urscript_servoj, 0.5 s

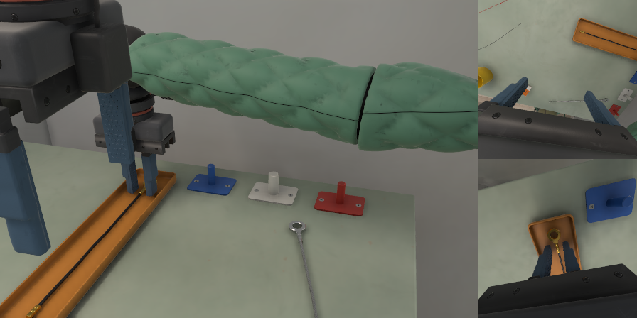R joints 27 -7 15 70 -12 -94 81, 850 -280 18, 0 0 -100, -100 4 0, 22. L joints 66 32 -87 102 68 -85 70, 719 48 227, 0 0 -100, 0 -100 0, 110. Torso joints 944. Camera 535 299 397, 23 -86 -46, -97 -24 -2
servoj([0.4722, -0.1171, 0.2603, 1.2169, -0.2164, -1.6381, 1.4141]) # right
rq_move(203) # right
servoj([1.1558, 0.5661, -1.5190, 1.7820, 1.1846, -1.4749, 1.2245]) # left
rq_move(0) # left
set_torso([0.944])

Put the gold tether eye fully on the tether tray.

servoj([0.4837, -0.1257, 0.2495, 1.3405, -0.2251, -1.7699, 1.3997]) # right
